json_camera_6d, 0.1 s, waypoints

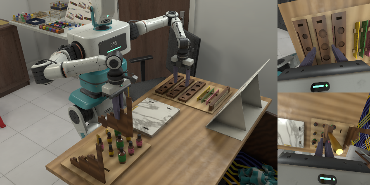R -86 98 1251, 3 87 50, -60 42 -68, 8. L 265 -62 1811, 3 86 51, 79 29 -54, 69. Base. Camera 922, -3 -86 -51
{"right": {"position": [-0.086, 0.098, 1.251], "rotation": [0.800, 0.281, -0.530, -0.599, 0.415, -0.684], "gripper": 0.008}, "left": {"position": [0.265, -0.062, 1.811], "rotation": [0.610, -0.418, 0.673, 0.792, 0.289, -0.537], "gripper": 0.069}, "base": [0.000, 0.000, 0.000]}

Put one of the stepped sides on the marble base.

{"right": {"position": [-0.031, 0.057, 1.324], "rotation": [0.797, 0.282, -0.535, -0.604, 0.423, -0.676], "gripper": 0.000}, "left": {"position": [0.265, -0.062, 1.811], "rotation": [0.616, -0.416, 0.669, 0.787, 0.291, -0.545], "gripper": 0.069}, "base": [0.000, 0.000, 0.000]}
